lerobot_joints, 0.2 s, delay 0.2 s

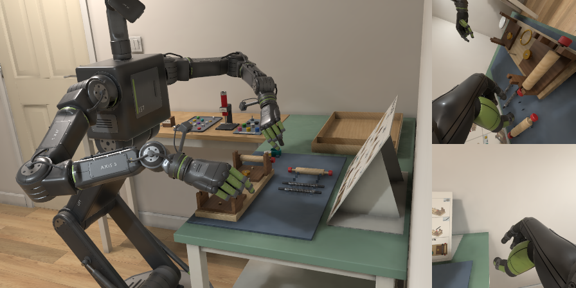R joints 14 63 -15 110 34 -35 74, 563 -340 175, 55 46 -70, 82 -44 36, 19, tips 15 23 124, 16 71 126, 7 44 74, -10 40 66, -22 39 59. L joints 83 56 -94 108 89 -37 -49, 503 145 118, 47 0 -88, -1 100 0, 18, tips 15 -24 124, 15 -70 126, 7 -43 74, -10 -40 66, -21 -39 60. Torso joints 406. Base. Camera 927 -1214 608, -41 85 -31, 91 41 -9
{"right_j1.pos": 14.3, "right_j2.pos": 63.1, "right_j3.pos": -14.8, "right_j4.pos": 110.0, "right_j5.pos": 33.9, "right_j6.pos": -34.7, "right_j7.pos": 74.4, "right_grip.pos": 19, "right_thumb_x.pos": 14.9, "right_thumb_y.pos": 23.3, "right_thumb_z.pos": 124.4, "right_index_x.pos": 15.5, "right_index_y.pos": 70.5, "right_index_z.pos": 125.7, "right_middle_x.pos": 6.6, "right_middle_y.pos": 43.5, "right_middle_z.pos": 74.0, "right_ring_x.pos": -9.6, "right_ring_y.pos": 40.1, "right_ring_z.pos": 66.2, "right_little_x.pos": -21.6, "right_little_y.pos": 38.8, "right_little_z.pos": 59.2, "left_j1.pos": 83.3, "left_j2.pos": 55.8, "left_j3.pos": -93.7, "left_j4.pos": 108.5, "left_j5.pos": 88.6, "left_j6.pos": -37.4, "left_j7.pos": -48.7, "left_grip.pos": 18, "left_thumb_x.pos": 14.8, "left_thumb_y.pos": -23.8, "left_thumb_z.pos": 124.5, "left_index_x.pos": 14.9, "left_index_y.pos": -69.7, "left_index_z.pos": 125.5, "left_middle_x.pos": 6.6, "left_middle_y.pos": -43.1, "left_middle_z.pos": 73.7, "left_ring_x.pos": -9.8, "left_ring_y.pos": -40.1, "left_ring_z.pos": 66.1, "left_little_x.pos": -21.4, "left_little_y.pos": -39.3, "left_little_z.pos": 59.9, "t1.pos": 405.5, "forward.pos": 0.0, "left.pos": 0.0, "turn_left.pos": 0.0}

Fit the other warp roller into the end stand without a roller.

{"right_j1.pos": 14.1, "right_j2.pos": 63.4, "right_j3.pos": -14.6, "right_j4.pos": 110.3, "right_j5.pos": 34.1, "right_j6.pos": -34.7, "right_j7.pos": 74.5, "right_grip.pos": 20, "right_thumb_x.pos": 15.0, "right_thumb_y.pos": 23.2, "right_thumb_z.pos": 124.4, "right_index_x.pos": 16.2, "right_index_y.pos": 70.5, "right_index_z.pos": 125.6, "right_middle_x.pos": 6.6, "right_middle_y.pos": 43.6, "right_middle_z.pos": 73.6, "right_ring_x.pos": -9.7, "right_ring_y.pos": 40.4, "right_ring_z.pos": 66.2, "right_little_x.pos": -21.3, "right_little_y.pos": 38.9, "right_little_z.pos": 59.0, "left_j1.pos": 77.8, "left_j2.pos": 46.9, "left_j3.pos": -91.0, "left_j4.pos": 85.4, "left_j5.pos": 103.9, "left_j6.pos": -37.9, "left_j7.pos": -71.9, "left_grip.pos": 18, "left_thumb_x.pos": 14.5, "left_thumb_y.pos": -24.1, "left_thumb_z.pos": 124.5, "left_index_x.pos": 14.8, "left_index_y.pos": -69.7, "left_index_z.pos": 125.5, "left_middle_x.pos": 6.6, "left_middle_y.pos": -43.1, "left_middle_z.pos": 73.9, "left_ring_x.pos": -9.9, "left_ring_y.pos": -40.0, "left_ring_z.pos": 65.5, "left_little_x.pos": -21.2, "left_little_y.pos": -39.4, "left_little_z.pos": 60.0, "t1.pos": 404.4, "forward.pos": 0.0, "left.pos": 0.0, "turn_left.pos": 0.0}
